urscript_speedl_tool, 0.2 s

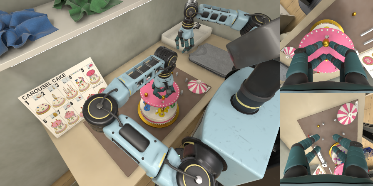R 229 546 758, 0 100 0, 48 0 -88, 31, tips 18 -24 131, 19 24 131, -19 24 131, -19 -24 131. L 76 574 442, 1 100 1, -99 1 -14, 12, tips 19 13 130, 19 -15 131, -19 -6 128, -19 6 128. Base. Camera 1664, -5 79 61, 100 6 0

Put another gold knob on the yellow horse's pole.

speedl(in_tool([-0.001, 0.001, -0.001, 0.00, 0.00, 0.00]), a=5) # right
rq_move(182) # right
set_thumb([0.000, 0.000, 0.000]) # right
set_index([0.000, 0.000, 0.000]) # right
set_middle([0.000, 0.000, 0.000]) # right
set_ring([0.000, 0.000, 0.000]) # right
speedl(in_tool([0.024, 0.002, 0.035, 0.10, -0.08, 0.00]), a=5) # left
rq_move(255) # left
set_thumb([0.000, 0.000, 0.000]) # left
set_index([0.000, 0.000, 0.000]) # left
set_middle([0.000, 0.000, 0.000]) # left
set_ring([0.000, 0.000, 0.000]) # left
set_base([0.000, 0.000, 0.00])
